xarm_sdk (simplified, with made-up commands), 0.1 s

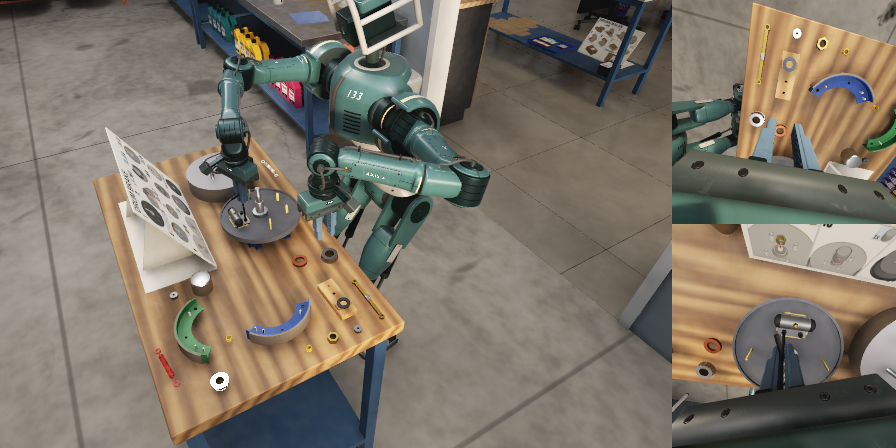R 480 62 142, -1 1 -100, 37 -93 -1, 4. L 384 359 207, -1 -1 -100, 100 1 -1, 22. Base. Camera 767 1065 947, -38 -64 -67, -87 50 1
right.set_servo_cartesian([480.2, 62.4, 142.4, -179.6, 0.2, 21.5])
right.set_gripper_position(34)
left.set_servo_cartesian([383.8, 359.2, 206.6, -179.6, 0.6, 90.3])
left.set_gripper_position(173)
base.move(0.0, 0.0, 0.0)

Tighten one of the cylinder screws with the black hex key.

right.set_servo_cartesian([480.2, 62.4, 138.2, -179.6, 0.2, 21.4])
right.set_gripper_position(2)
base.move(-0.2, 0.0, 0.0)
